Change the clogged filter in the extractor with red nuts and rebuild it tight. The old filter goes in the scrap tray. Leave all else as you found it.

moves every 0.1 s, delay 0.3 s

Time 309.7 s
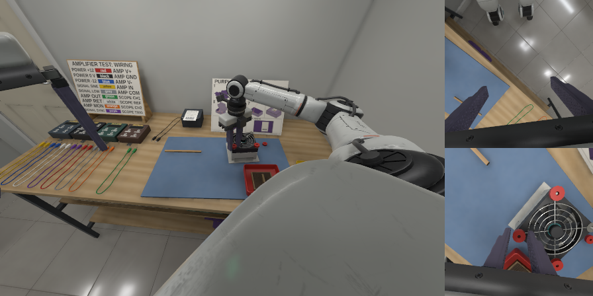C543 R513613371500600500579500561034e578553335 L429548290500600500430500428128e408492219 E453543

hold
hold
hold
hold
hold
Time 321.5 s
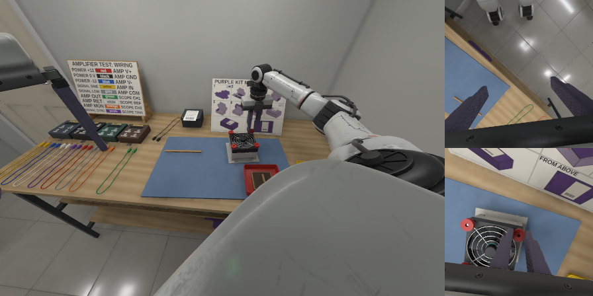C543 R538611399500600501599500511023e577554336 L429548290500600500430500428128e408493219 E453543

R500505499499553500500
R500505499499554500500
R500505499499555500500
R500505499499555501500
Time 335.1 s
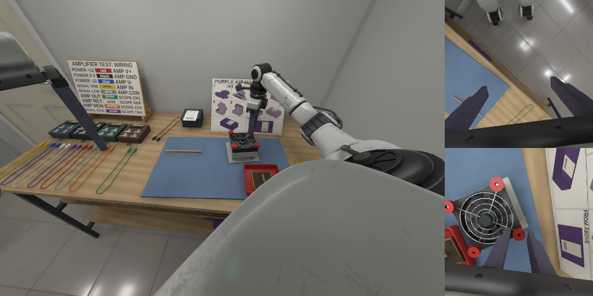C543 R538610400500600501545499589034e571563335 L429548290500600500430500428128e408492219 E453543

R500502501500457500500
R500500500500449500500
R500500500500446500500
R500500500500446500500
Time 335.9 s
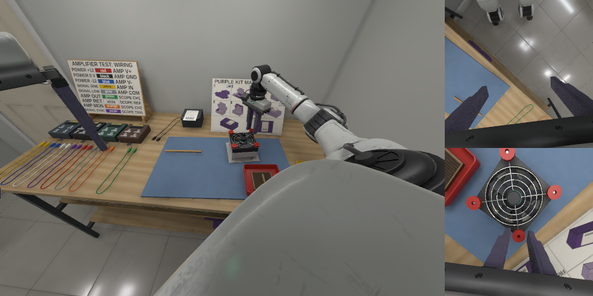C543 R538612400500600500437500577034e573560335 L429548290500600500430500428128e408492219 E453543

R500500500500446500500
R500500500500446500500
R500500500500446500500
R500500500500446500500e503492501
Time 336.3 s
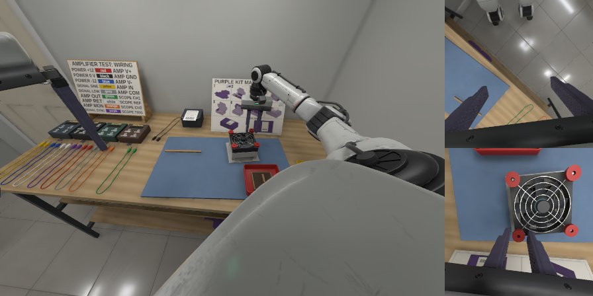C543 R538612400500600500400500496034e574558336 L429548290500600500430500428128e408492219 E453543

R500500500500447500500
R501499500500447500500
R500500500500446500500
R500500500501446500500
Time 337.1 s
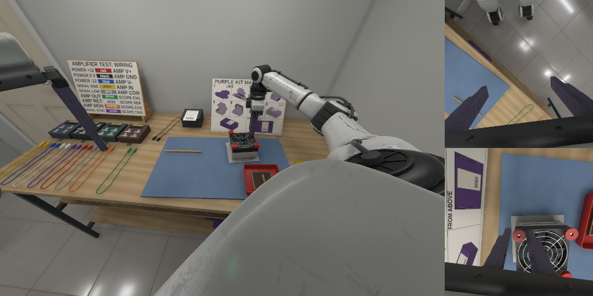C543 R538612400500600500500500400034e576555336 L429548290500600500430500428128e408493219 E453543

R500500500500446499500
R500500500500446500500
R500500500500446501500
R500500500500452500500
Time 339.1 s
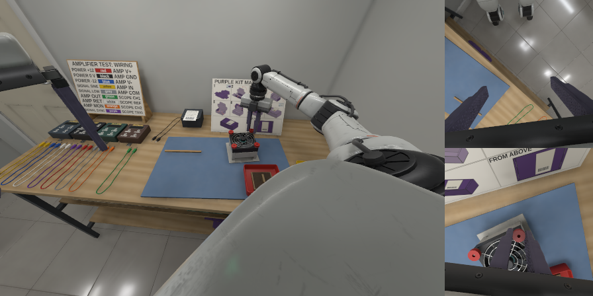C543 R538612400500600500575500434024e576554336 L429548290500600500430500428128e408493219 E453543

R500500500500555500500
R500500500500555500500
R500500500500555500500
R500500500500555500500
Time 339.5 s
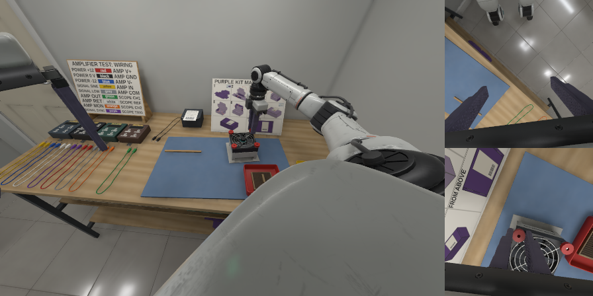C543 R538612400500600500511500401024e576554336 L429548290500600500430500428128e408492219 E453543

R500500500500554500500e500500500
R500500500500554500500
R500500500500555500500
R500500500500555500500
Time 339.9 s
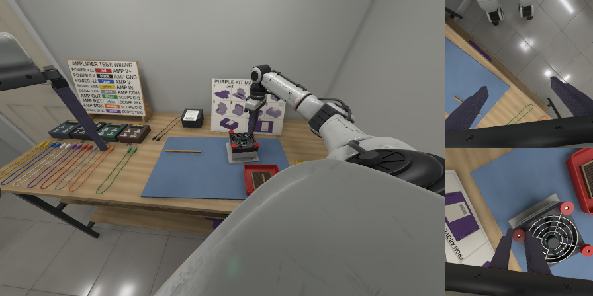C543 R538612400500600500434500425024e575556336 L429548290500600500430500428128e408493219 E453543

R500500500500555500500
R500500500500555500500
R500500500500555500500
R500500500500555500500
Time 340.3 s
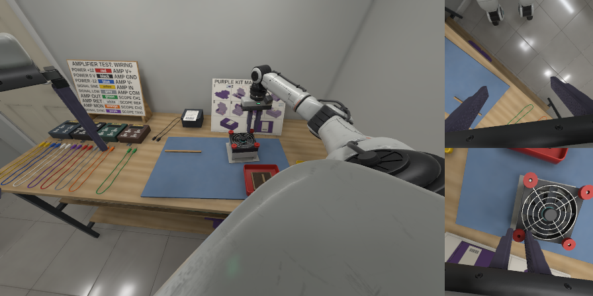C543 R538612400500600500400500499024e575557336 L429548290500600500430500428128e408493219 E453543

R500500500500555500500
R500500500500554500500
R500500500500554500500e498503500
R500500500500555500500
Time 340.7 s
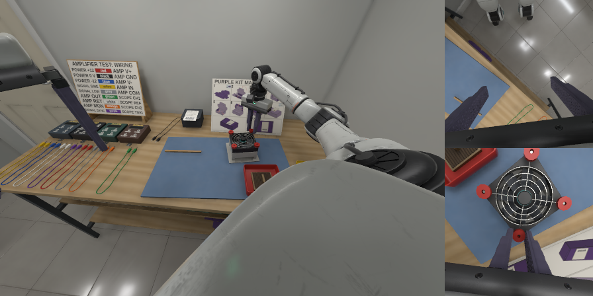C543 R538612400500600500432500573024e573560335 L429548290500600500430500428128e408493219 E453543

R500500500500555500500
R500500500500549500500
R500500500500538500500
R500500500500524500500
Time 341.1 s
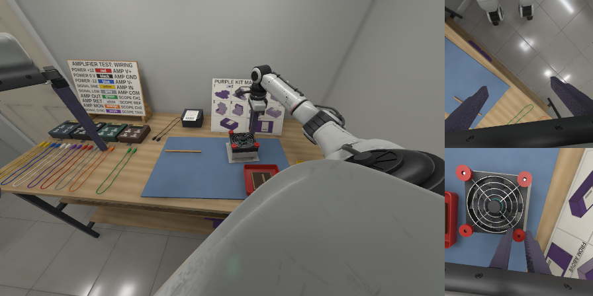C543 R538612400500600500508500600024e572562335 L429548290500600500430500428128e408493219 E453543

R500500500500511500500
hold
hold
R500500500500499500510
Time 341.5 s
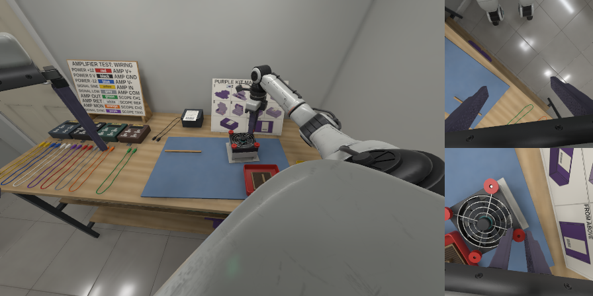C543 R538612400500600500554500584024e570564335 L429548290500600500430500428128e408493219 E453543

hold
R500500500500500500500
hold
hold
hold
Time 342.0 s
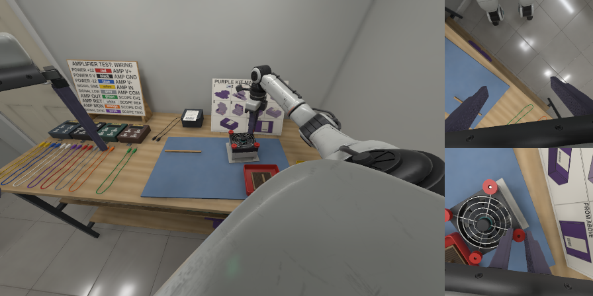C543 R538612400500600500555500584024e570564335 L429548290500600500430500428128e408493219 E453543

R500500500500498500500
R500500500500488500500
R500500500500476500500
R500500500500462500500
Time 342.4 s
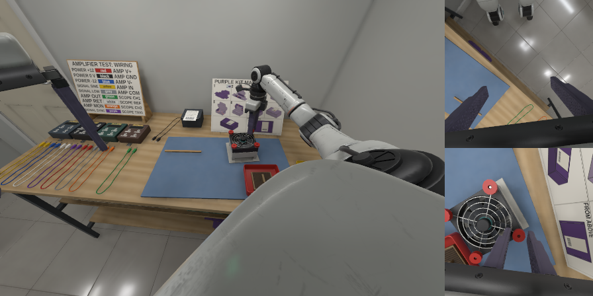C543 R538612400500600500555500583034e570564335 L429548290500600500430500428128e408493219 E453543

R499500500500451500500
R500500500500446500500
R500500500500445500500
R500500500500446500500e505491501
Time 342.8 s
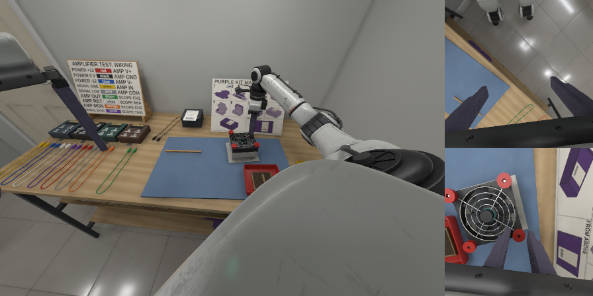C543 R538612400500600500523500597034e571563335 L429548290500600500430500428128e408493219 E453543

R500500500500446500500
R500500500500445500500
R499500500500445500500
R500500500500445500500
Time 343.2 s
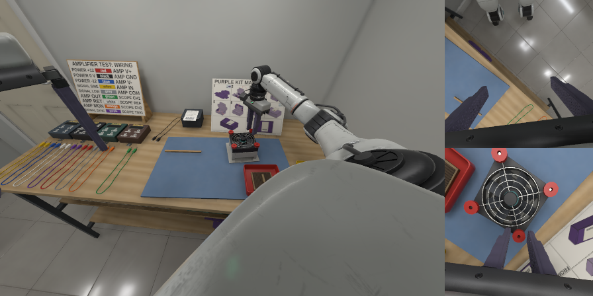C543 R538612400500600500436500577034e574559335 L429548290500600500430500428128e408492219 E453543

R501500500500445500500
R500500500500446500500
R500500500500446499500
R500500500500445499500
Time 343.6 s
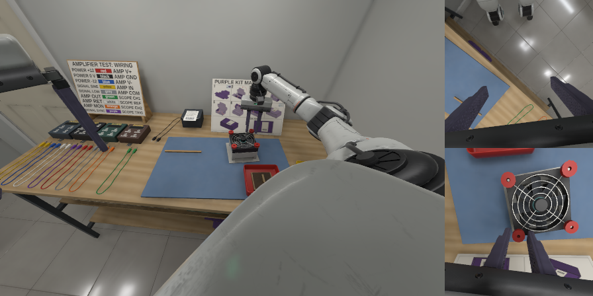C543 R538612400500600500401500514034e575558335 L429548290500600500430500428128e408493219 E453543

R500500500500445500500
R500500500500445500500
R500500500500445500500
R500499500500445500500
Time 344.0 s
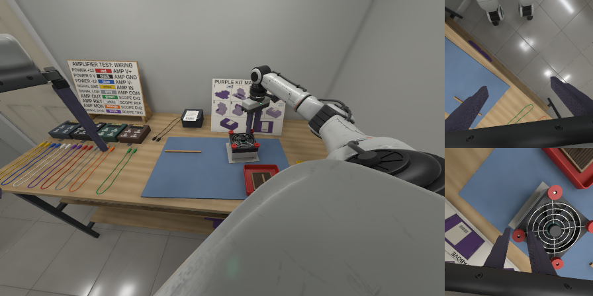C543 R538612400500600500423500436034e575557336 L429548290500600500430500428128e408493219 E453543

R500500500500446500500
R500500501500446500500
R500500501500445500500
R500500500500445500500
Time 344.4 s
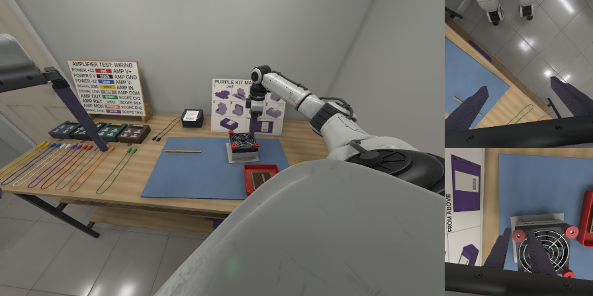C543 R538612400500600500496500400034e576555336 L429548290500600500430500428128e408493219 E453543

R500500500500445500500
R500500500500445500500
R500500500501448500500
R500500500501457500500
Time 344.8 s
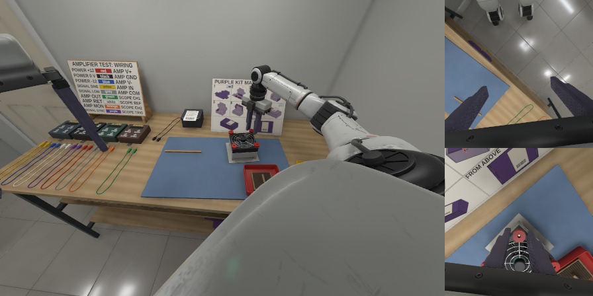C543 R538612400500600500571500430034e576554336 L429548290500600500430500428128e408493219 E453543

R501500500500469500500
R500500500500483500500
hold
hold
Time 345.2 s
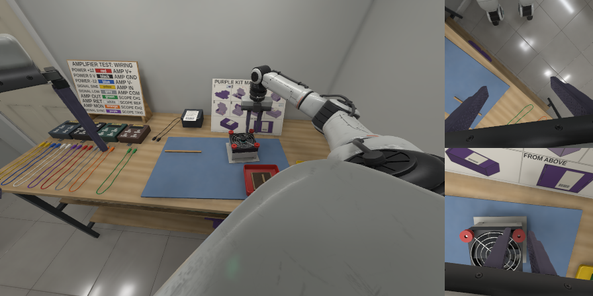C543 R538612400500600501600500498034e576553336 L429548290500600500430500428128e408493219 E453543

R500500500500500500466
hold
hold
hold
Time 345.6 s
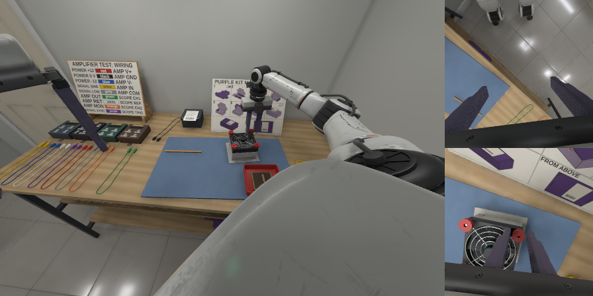C543 R538612400500600501599500513034e577553336 L429548290500600500430500428128e408493219 E453543

R500500500500503500500
R500500500500512500500
R500500500500524500500e500498501
R500500500500539500500
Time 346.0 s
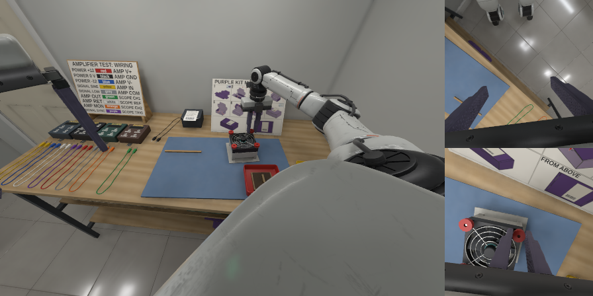C543 R538612400500600501599500512025e577553336 L429548290500600500430500428128e408493219 E453543

R500500500500550500500
R500500500500554500500
R500500500500554501500
R500500500500554501500
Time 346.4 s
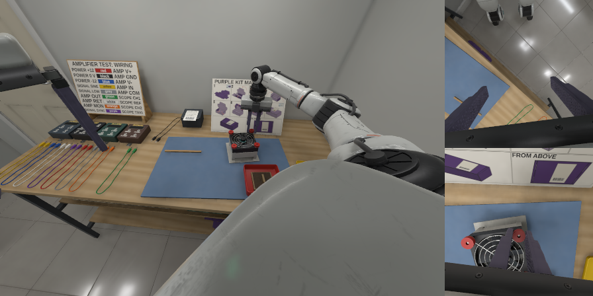C543 R538612400500600500595500468025e577553336 L429548290500600500430500428128e408493219 E453543

R500500500500555500500
R500500500500555500500
R500500500500555500500
R500500500500555500500
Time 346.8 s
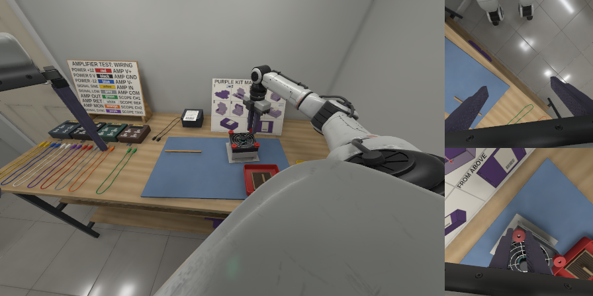C543 R538612400500600500541500409025e576554336 L429548290500600500430500428128e408493219 E453543

R500500500500555500500e500500500
R500500500500555500500
R500500500500555500500
R500500500500555500500
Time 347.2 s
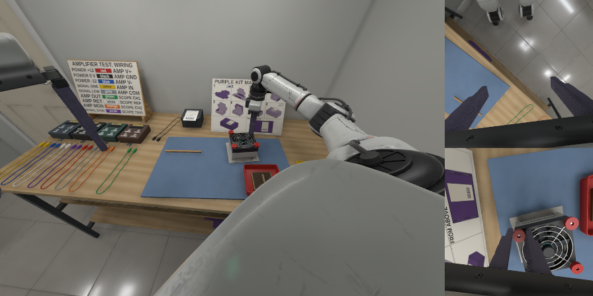C543 R538612400500600500459500409025e575556336 L429548290500600500430500428128e408493219 E453543

R500500500500554500500
R500500500500554500500
R500500500500555500500
R500500500500555500500
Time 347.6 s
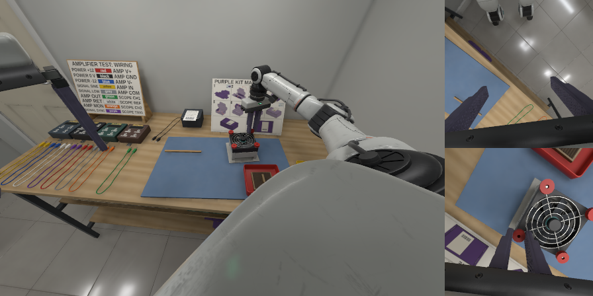C543 R538612400500600500405500469025e575557336 L429548290500600500430500428128e408493219 E453543

R500500500500555500500
R500500500500555500500
R500500500500555500500e499503499
R500500500500555500500
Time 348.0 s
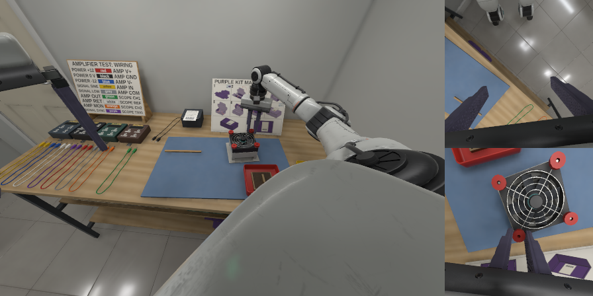C543 R538612400500600500419500558025e574559335 L429548290500600500430500428128e408493219 E453543

R500500500500555500500
R500500500500555500500
R500500500500553500500
R500500500500543500500
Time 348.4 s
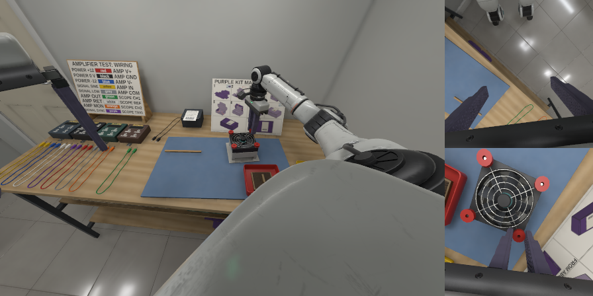C543 R538612400500600500479500598025e573561335 L429548290500600500430500428128e408493219 E453543

R500500500500531500500
R500500500500517500500
hold
R500500500500501500500
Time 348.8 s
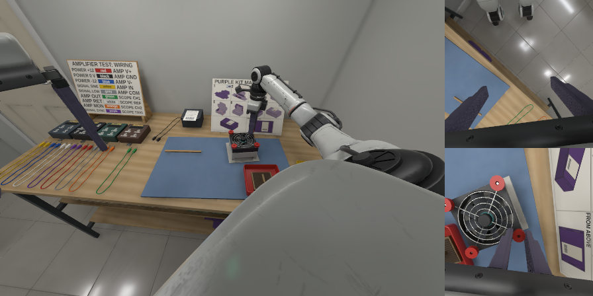C543 R538612400500600500547500588025e571564335 L429548290500600500430500428128e408493219 E453543

hold
hold
R500500500500500500510
hold
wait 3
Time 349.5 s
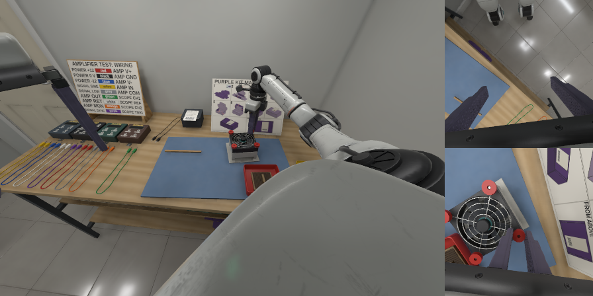C543 R538612400500600500556500583025e570564335 L429548290500600500430500428128e408493219 E453543

hold
R500500500500498500500
R500500500500488500500
R500499500500475500500
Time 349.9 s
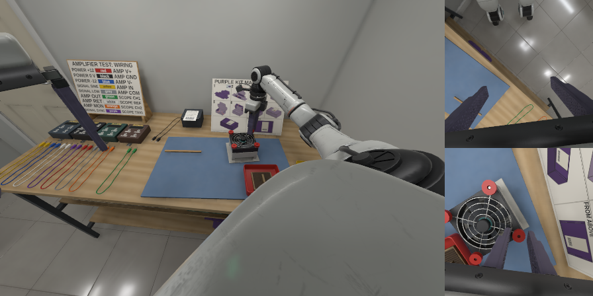C543 R538612400500600500556500583035e570564335 L429548290500600500430500428128e408493219 E453543

R500499500500461500500e505492501
R499500500500451500500
R500500500500447500500
R500500500500445500500
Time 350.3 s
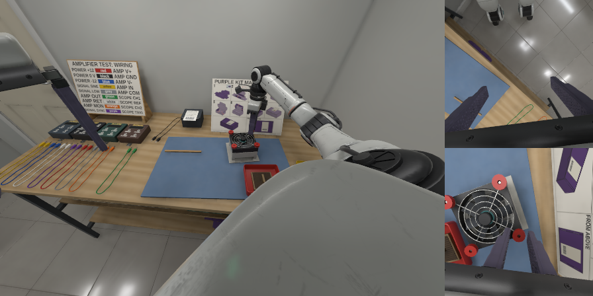C543 R538612400500600500532500595035e571564335 L429548290500600500430500428128e408493219 E453543

R500500500500445500500
R500500500500445500500
R500500500500445500500
R500500500500446500500
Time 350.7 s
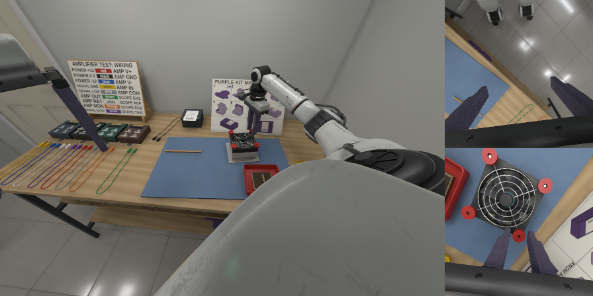C543 R538612400500600500453500588035e573561335 L429548290500600500430500428128e408493219 E453543

R500500500500446500500
R500500500500445500500
R500500500500445500500
R500500500500445499500
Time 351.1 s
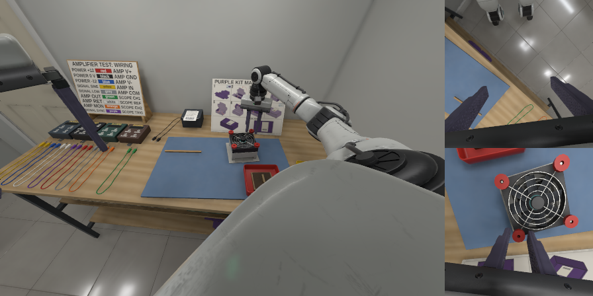C543 R538612400500600500403500525035e574559335 L429548290500600500430500428128e408493219 E453543

R500500500500445499500
R500500500500446500500
R500500500500446500500
R500500500500445500500
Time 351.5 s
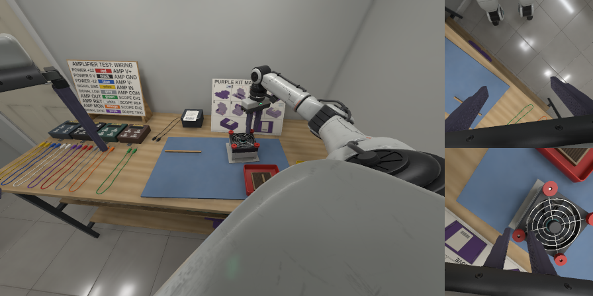C543 R538612400500600500417500445035e575557336 L429548290500600500430500428128e408493219 E453543

R500500500500445500500
R500500500500445500500
R500500500500445500500
R500500501500446500500e502495500
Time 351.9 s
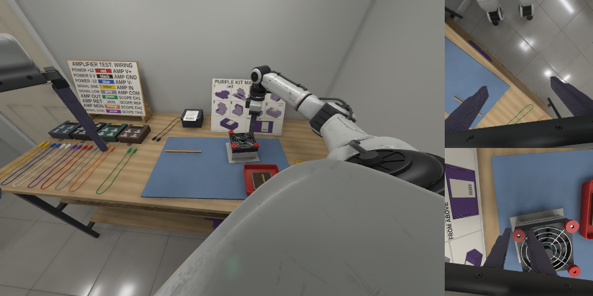C543 R538612400500600500485500401035e575556336 L429548290500600500430500428128e408493219 E453543

R500500501500446500500
R500500500500445500500
R500500500500445500500
R500500500500447500500
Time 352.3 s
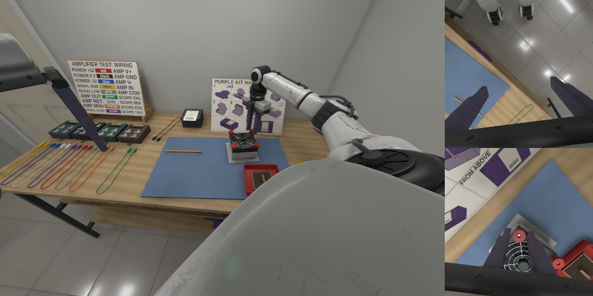C543 R538612400500600500571500429035e576554336 L429548290500600500430500428128e408493219 E453543

R500500500500457500500
R500500500500468500500
R500500500500483500500
R500500500500495500500
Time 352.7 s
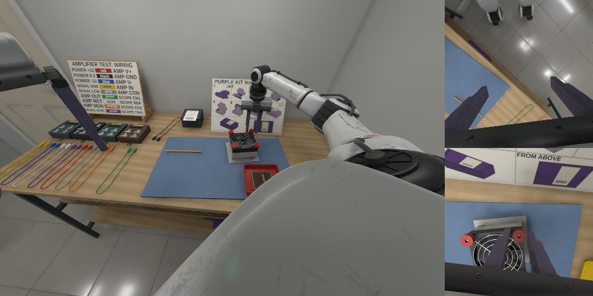C543 R538612400500600500600500491035e576553336 L429548290500600500430500428128e408493219 E453543

hold
R500500500500500500466
hold
hold
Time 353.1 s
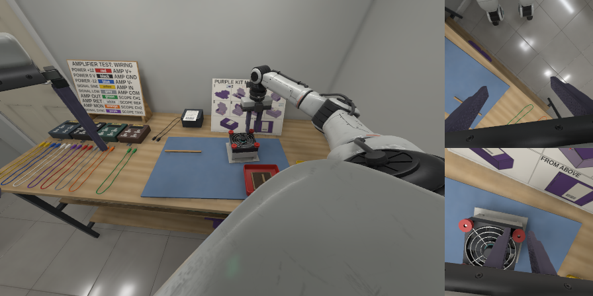C543 R538612400500600500599500513035e576553336 L429548290500600500430500428128e408493219 E453543

hold
R500500500500502500500
R500500500500512500500
R500500500500525500500
R500500500501539500500
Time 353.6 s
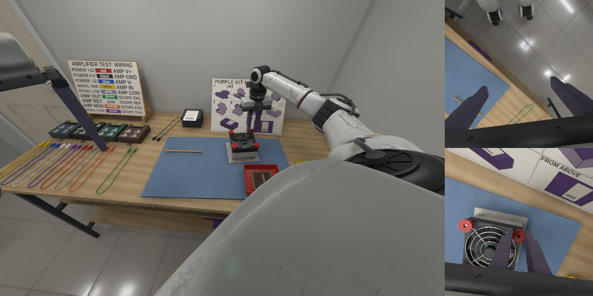C543 R538612400500600500599500513025e576553336 L429548290500600500430500428128e408493219 E453543

R500500500501549500500
R500500500500553500500
R500500500500555501500e501499500
R500500500500555501500
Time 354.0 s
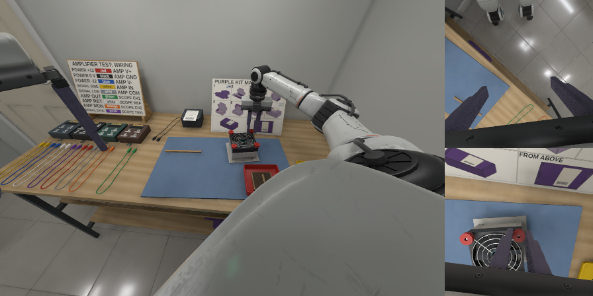C543 R538612400500600500597500477025e576553336 L429548290500600500430500428128e408493219 E453543

R500500500500555500500
R500500500500555500500
R500500500500555500500
R500500500500555500500
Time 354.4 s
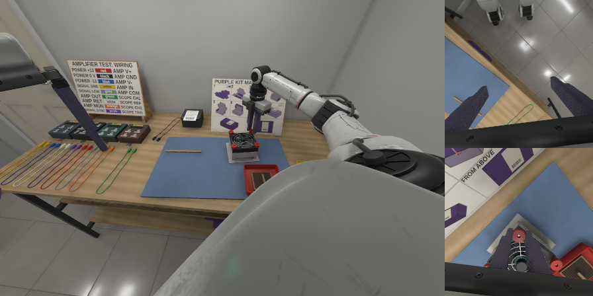C543 R538612400500600500549500413025e576554336 L429548290500600500430500428128e408493219 E453543

R500500500500555500500
R500500500500554500500
R500500500500554500500
R500500500500555500500
